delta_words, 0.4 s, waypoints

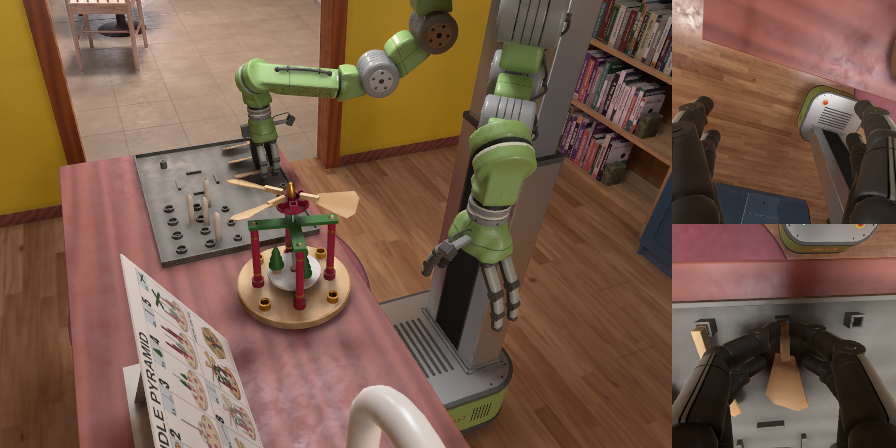R -148 847 1341, 10 99 -4, 37 -7 -92, 3, tips 18 -9 147, 18 11 148, -18 26 147, -18 -26 146. L 239 644 676, 0 100 -1, -62 1 79, 126, tips 18 74 147, 18 -74 147, -18 -74 147, -18 74 147. Base. Camera 879, 3 61 79, 100 -4 0

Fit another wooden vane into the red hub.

R right 1 up 27 near 4 tipaway 0 close 3t500509496i500486494m500500500r500500500 L right 0 tipaway 0 B500500500
